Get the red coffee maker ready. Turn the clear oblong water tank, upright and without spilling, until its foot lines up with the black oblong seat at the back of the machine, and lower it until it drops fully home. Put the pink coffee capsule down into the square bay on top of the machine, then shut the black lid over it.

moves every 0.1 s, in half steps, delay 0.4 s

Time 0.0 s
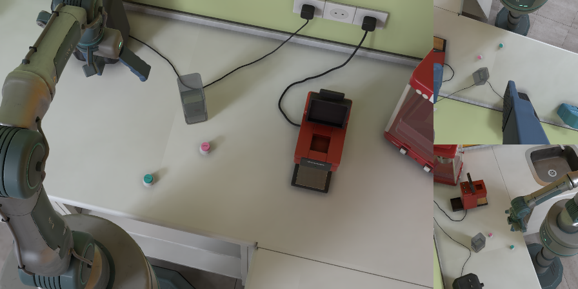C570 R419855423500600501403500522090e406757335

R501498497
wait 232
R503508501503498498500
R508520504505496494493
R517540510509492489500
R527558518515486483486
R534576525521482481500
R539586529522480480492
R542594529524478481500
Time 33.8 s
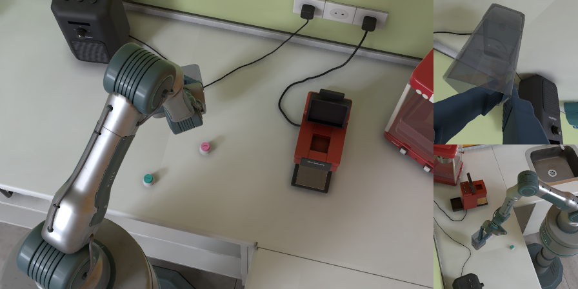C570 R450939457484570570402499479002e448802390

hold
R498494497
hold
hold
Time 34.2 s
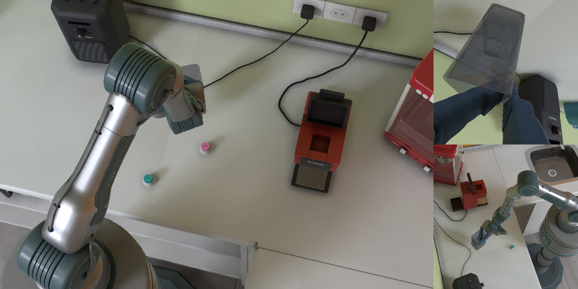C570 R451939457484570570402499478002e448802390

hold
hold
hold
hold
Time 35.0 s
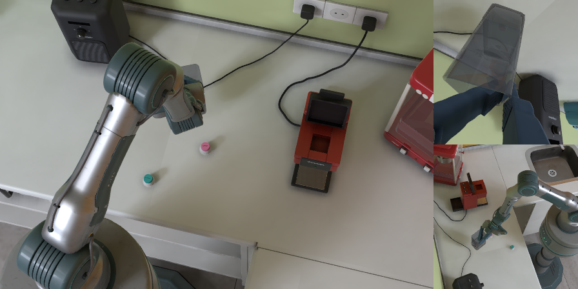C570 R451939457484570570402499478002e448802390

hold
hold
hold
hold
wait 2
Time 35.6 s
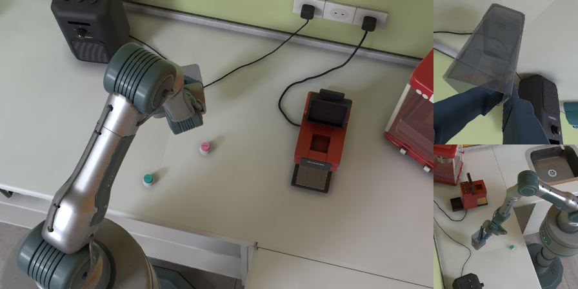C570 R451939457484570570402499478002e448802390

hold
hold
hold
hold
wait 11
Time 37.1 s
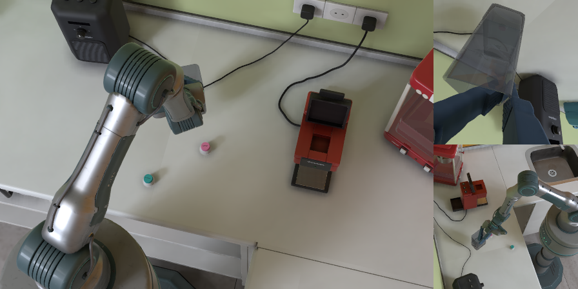C570 R451939457484570570402499478002e448802390

hold
hold
hold
hold
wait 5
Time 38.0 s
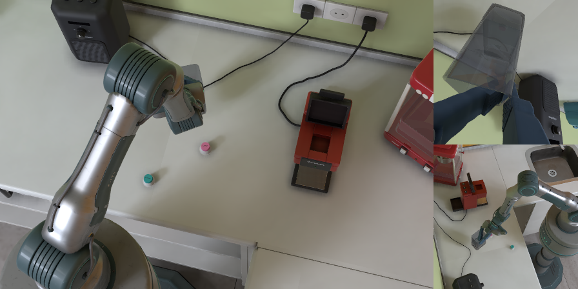C570 R451939457484570570402499478002e448802390

hold
R503494498501504497500
R510492500501510497500
R522490504500518500500
R533486506500526500500
R544484508500534500500
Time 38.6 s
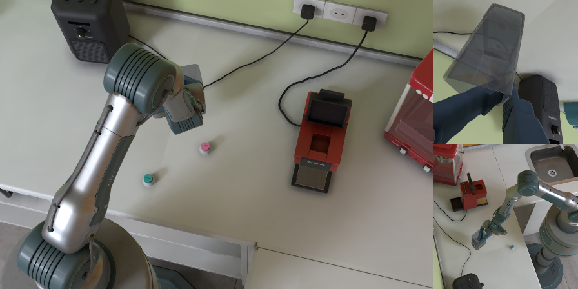C570 R451939457484570570402499478002e448802390

R547484509499538498500
R551488511501540497500
R553490510502540499500
R554492509500540500500
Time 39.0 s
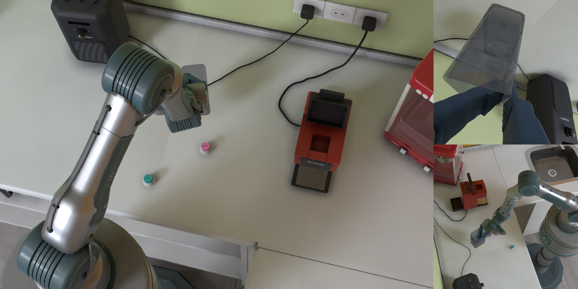C570 R456938458493570571400500491002e447801390

R554492509500538500500
R554494509501540497500
R554494509501540497500
R553494510500540500500
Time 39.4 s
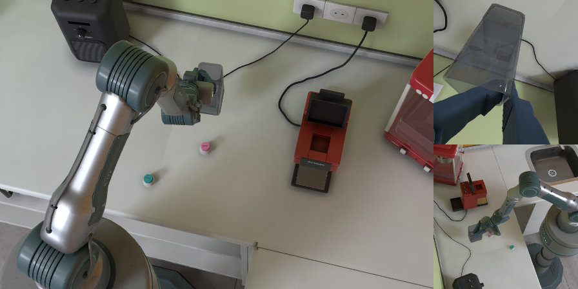C570 R467936460513570570402500519002e445800390

R553494510500540500500
R553494507501540497500
R553492507501540497500
R553494507502540499500
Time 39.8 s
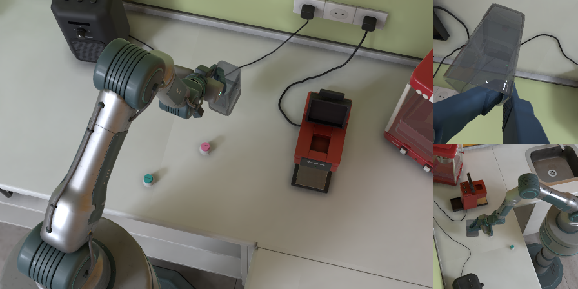C570 R479936462532570564411500546002e443801392

R552492508502540499500
R551494507500538500500
R552492508500538500500
R553492507501540497500
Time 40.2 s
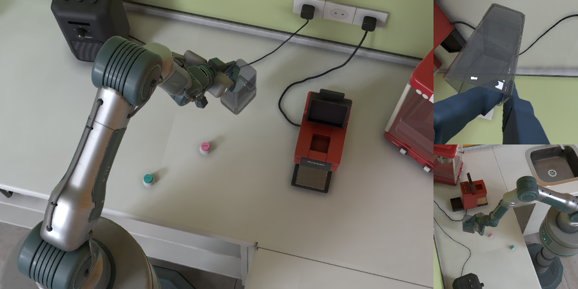C570 R491935464549570552428500569002e441803395

R551494507501540497500
R551494507501538497500
R551494507500538500500
R549494505500540500500
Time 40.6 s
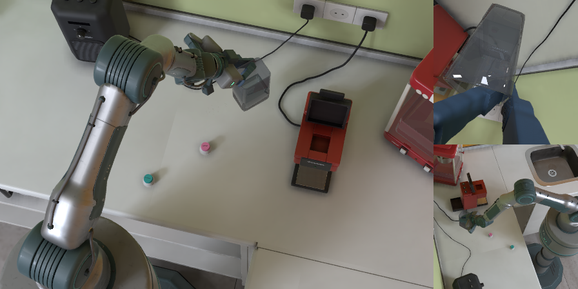C570 R503935466561570536450499587002e441808398

R549492505502540499500
R549492505501538497500
R549494505501536497500
R554496502501534497500
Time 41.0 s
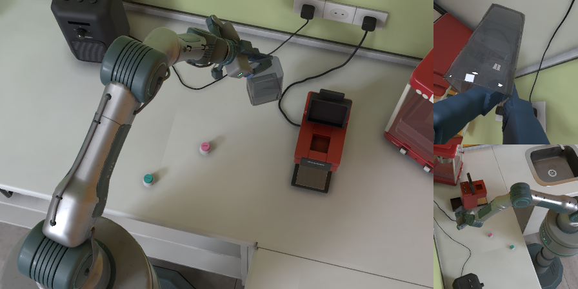C570 R514935468569570516477500597002e443816402

R562498494502528499500
R572502485502520499500
R581506476502512499500
R583510470499506498500
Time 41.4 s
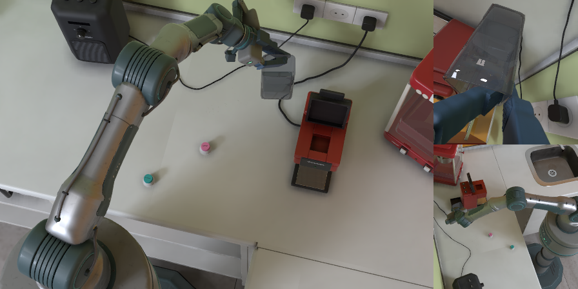C570 R526935469571570496506500600002e446828405

R581508469
R562506474
R544502479
R524500486
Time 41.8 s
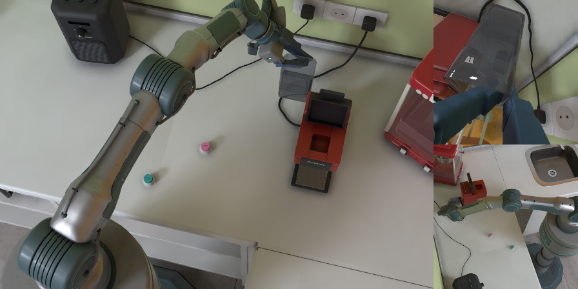C570 R541936466569571484523499597002e454843405

R512496492
hold
hold
hold
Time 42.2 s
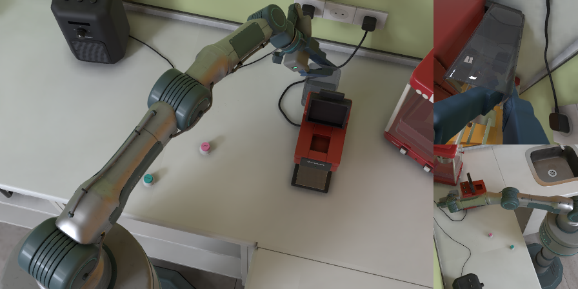C570 R556939461569570483524500597002e461852401

hold
hold
R495492493
hold
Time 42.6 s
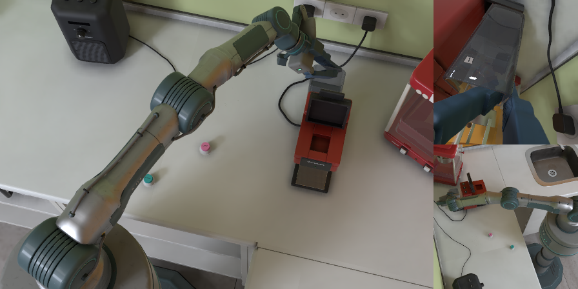C570 R558939461569570483524500597002e462854400

hold
R494494495
hold
hold
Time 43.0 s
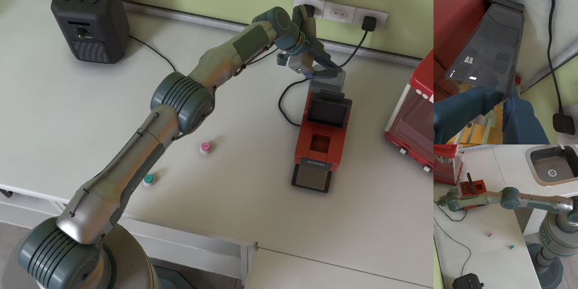C570 R558939461569570483524500597002e462853400

hold
hold
hold
hold
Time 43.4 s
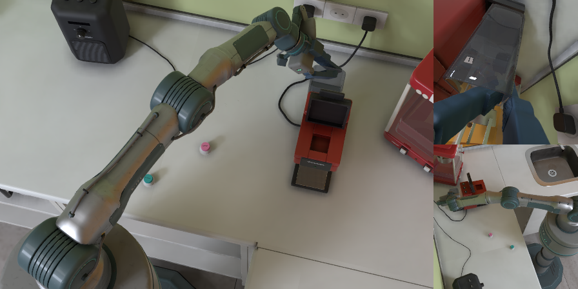C570 R558939460570570483524500597002e462852400

hold
hold
hold
hold
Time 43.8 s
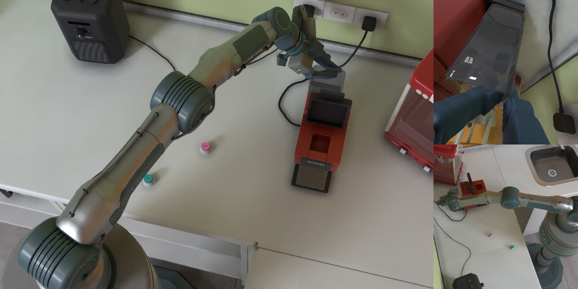C570 R558939460569570483524500597002e462852400

hold
hold
hold
hold
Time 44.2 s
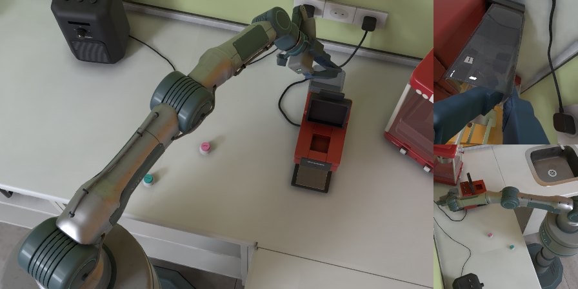C570 R558939460569570483524500597002e462852400

hold
hold
hold
hold
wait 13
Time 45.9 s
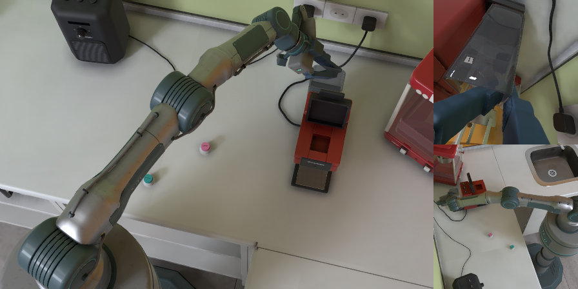C570 R558939460569570483524500597002e462852400

hold
hold
hold
hold
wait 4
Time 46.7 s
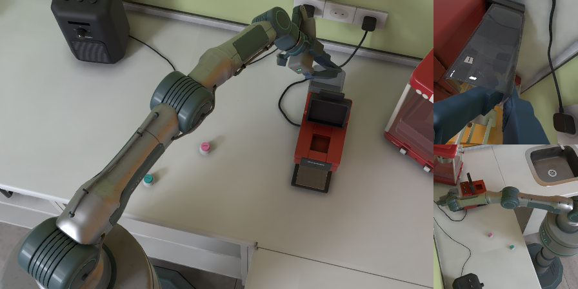C570 R558939460569570483524500597002e462852400

hold
hold
hold
hold
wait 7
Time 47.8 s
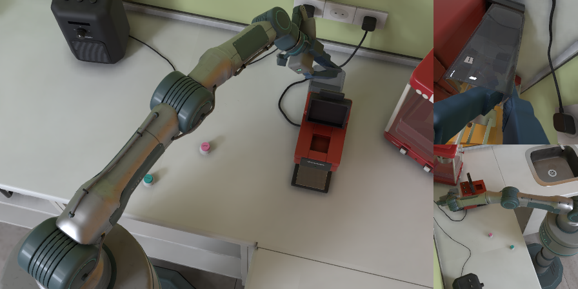C570 R558939460569570483524500597002e462852400

hold
hold
hold
hold
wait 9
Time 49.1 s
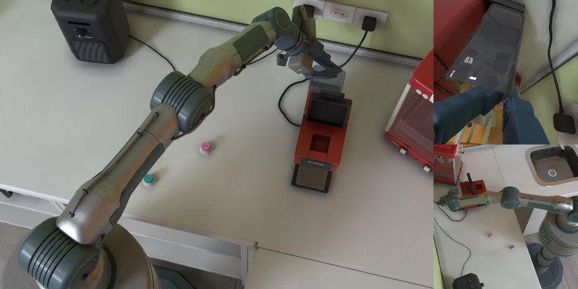C570 R558939460569570483524500597002e462852400

hold
hold
hold
hold
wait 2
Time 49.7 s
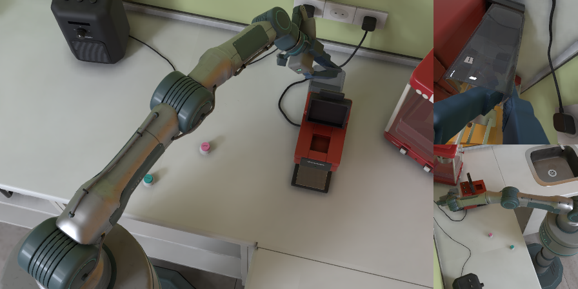C570 R558939460569570483524500597002e462852400

hold
R498496494498500501500
R502500489
R509506482498498501500
R513510479
R509512482498498501500
R502516489
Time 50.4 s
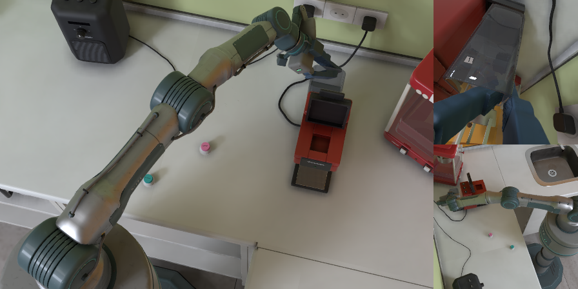C570 R558939460569570483523500597002e462853400

R498518494
R497518495
R495518493
R497514495
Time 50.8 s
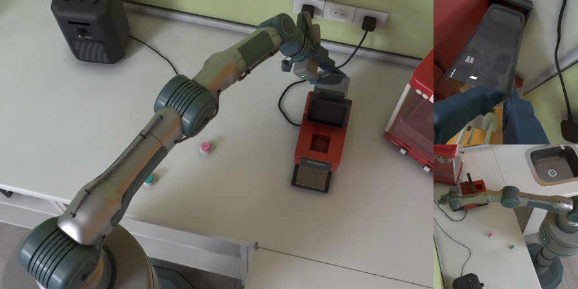C570 R561942457569571483522501597002e464854399

R494510495
R495504496
hold
hold
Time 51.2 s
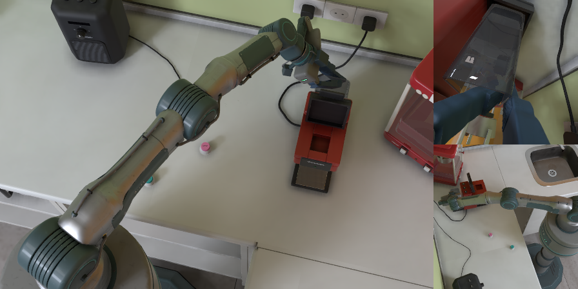C570 R561947457569571483522501597002e464859399

hold
hold
hold
hold
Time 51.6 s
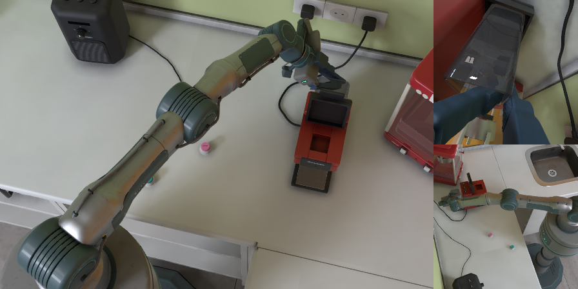C570 R561949457569570483522501597002e464862399

hold
hold
hold
hold
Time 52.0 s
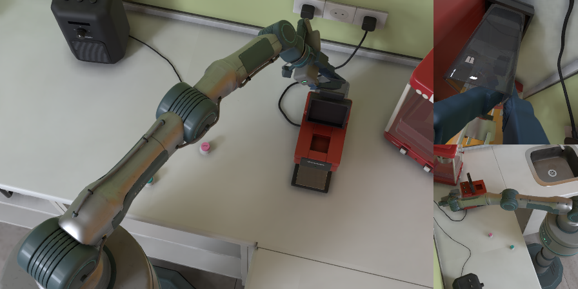C570 R561949457569570483522501597002e464862399

hold
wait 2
R495500496500500500516
hold
R497500495
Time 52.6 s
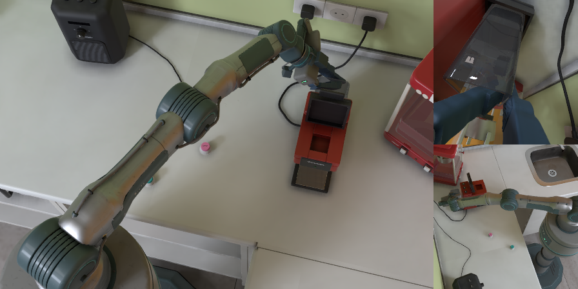C570 R561949457569570483522501597002e464862399

hold
hold
hold
hold
hold
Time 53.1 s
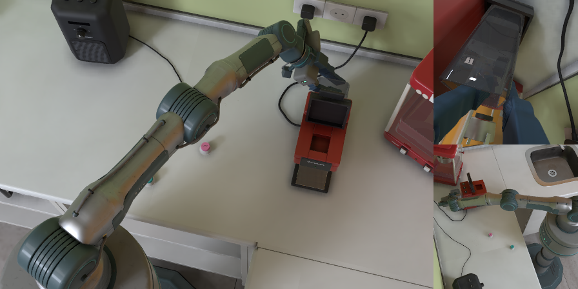C570 R561950457569571483522502597022e464863399

hold
hold
hold
hold
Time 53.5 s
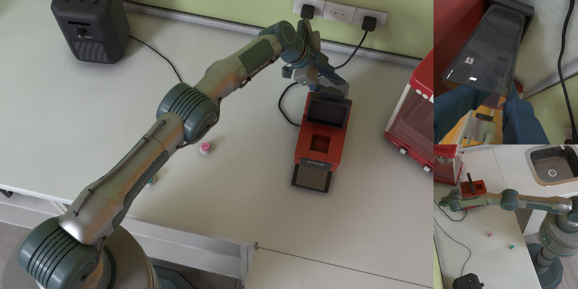C570 R561950457569571483522501597022e464863399

hold
hold
hold
hold
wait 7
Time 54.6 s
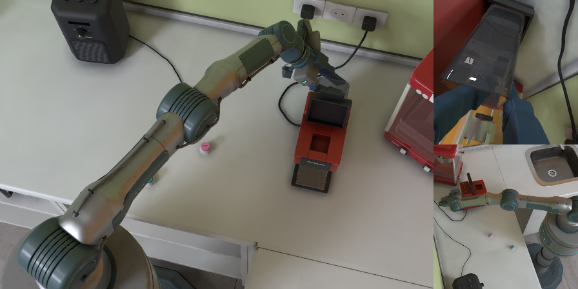C570 R561950457569571483522501597022e464863399

hold
hold
hold
hold
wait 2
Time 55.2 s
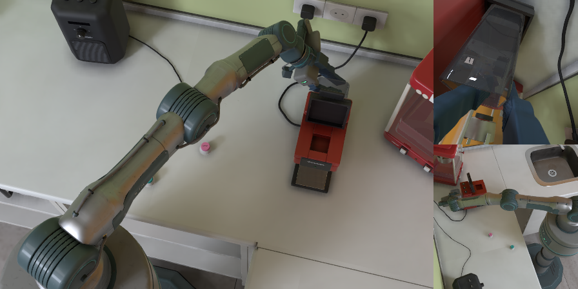C570 R561950457569571483522501597022e464863399

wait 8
R493486497
R492474498
R487456502
R476444504
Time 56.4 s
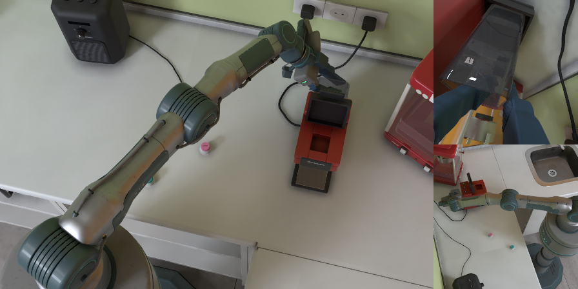C570 R561950457569571483522501597022e464863399

R456440511
R436448512500498500500
R414464508500492500500
R401480500499488498500
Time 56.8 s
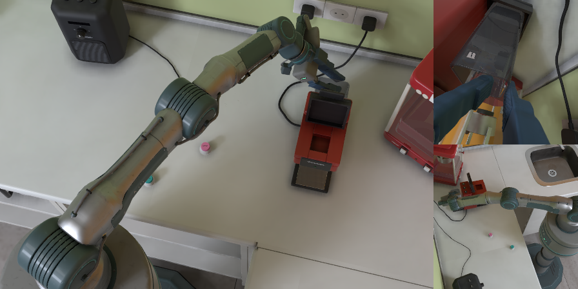C570 R560944458569570483522501597022e464858399

R394494490501482497500
R393506481502476499503
R395514470500474500500
R399522462499472498507
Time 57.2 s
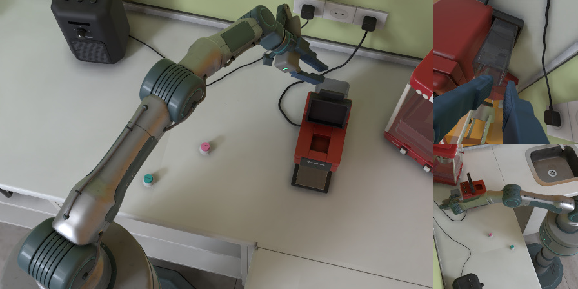C570 R546935460570570487518501598022e458840401

R405530456501472497500
R407536452502472499505
R409538448500474500500
R408540447499472498505
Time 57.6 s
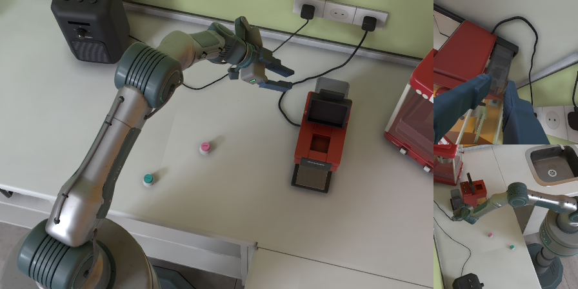C570 R524937457573568500500500600029e448822402

R411540447501472497500
R411538447501472497500
R409538448501472497500
R409540448501472497500
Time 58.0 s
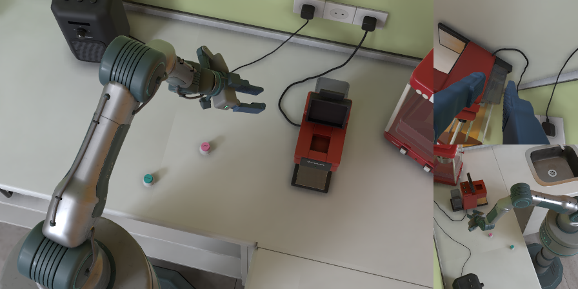C570 R504945447572567516479500598039e442815401

R410540450501472497500
R413538451502472496503
R420534453503474498500
R431530460502478499500
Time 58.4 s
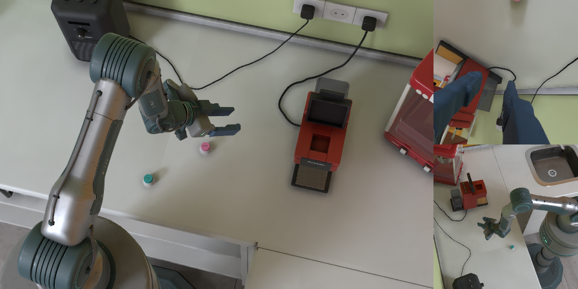C570 R485954437569565531459500591040e437816405

R451520471500484500500
R469512480500490500500
R486504490
hold
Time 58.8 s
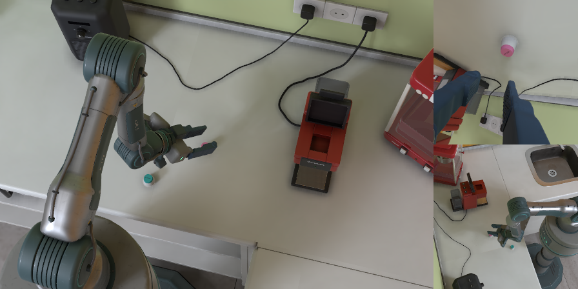C570 R467962427563563545442500581043e431826410

hold
hold
hold
hold
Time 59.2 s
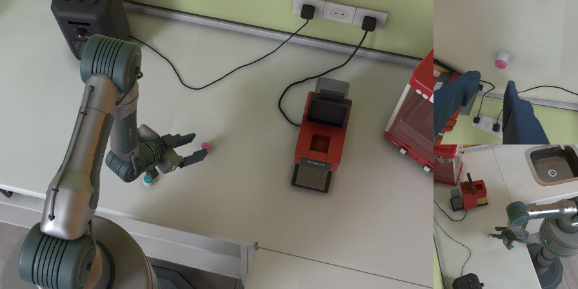C570 R461965424560563549437500578043e428832413

R503500501
hold
hold
R499498498
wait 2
